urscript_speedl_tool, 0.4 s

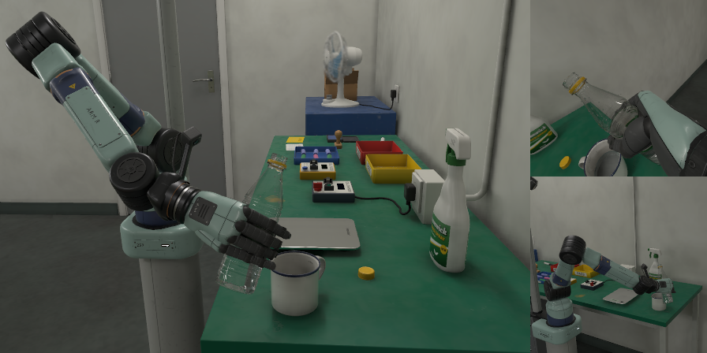R 11 282 623, 80 55 25, 41 -19 -89, 18, tips 15 20 123, 22 58 126, 4 48 123, -12 55 121, -28 89 109. Camera 435, -1 29 96, 100 3 0

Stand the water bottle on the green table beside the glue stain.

speedl(in_tool([0.172, -0.040, 0.120, 0.12, 0.60, 0.14]), a=5)
rq_move(246)
set_thumb([0.000, 0.000, 0.000])
set_index([0.000, 0.000, 0.000])
set_middle([0.000, 0.000, 0.000])
set_ring([0.000, 0.000, 0.000])
set_little([0.000, 0.000, 0.000])
